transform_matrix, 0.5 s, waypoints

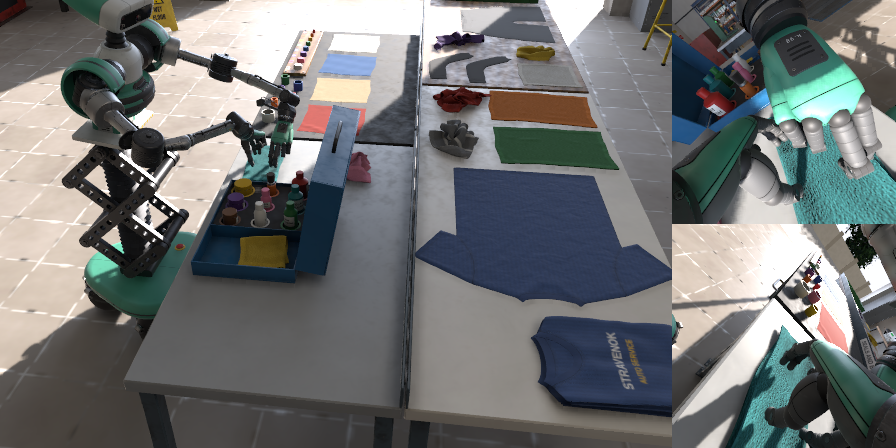R 501 1 834, 17 3 -99, -3 100 3, 65, tips 15 7 124, 24 87 125, 7 87 125, -10 40 66, -22 39 60. L 580 4 833, -12 -3 -99, -3 100 -3, 66, tips 15 -6 124, 24 -87 125, 6 -87 126, -10 -40 66, -21 -39 60. Base. Camera 1128 -1975 2002, -13 80 -58, 99 16 0
right matrix: -0.985 -0.033 0.167 0.501 -0.028 0.999 0.032 0.001 -0.168 0.027 -0.985 0.834; gripper: 0.065; thumb: 0.015 0.007 0.124; index: 0.024 0.087 0.125; middle: 0.007 0.087 0.125; ring: -0.010 0.040 0.066; little: -0.022 0.039 0.060
left matrix: -0.993 -0.033 -0.117 0.580 -0.029 0.999 -0.033 0.004 0.118 -0.029 -0.993 0.833; gripper: 0.066; thumb: 0.015 -0.006 0.124; index: 0.024 -0.087 0.125; middle: 0.006 -0.087 0.126; ring: -0.010 -0.040 0.066; little: -0.021 -0.039 0.060
base: 0.000 0.000 0.000

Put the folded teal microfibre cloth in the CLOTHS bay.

right matrix: -0.985 -0.032 0.167 0.501 -0.027 0.999 0.032 0.000 -0.168 0.027 -0.985 0.817; index: 0.023 0.087 0.125; little: -0.021 0.039 0.059
left matrix: -0.993 -0.034 -0.117 0.580 -0.030 0.999 -0.032 0.004 0.118 -0.029 -0.993 0.816; index: 0.023 -0.087 0.125; middle: 0.007 -0.088 0.125
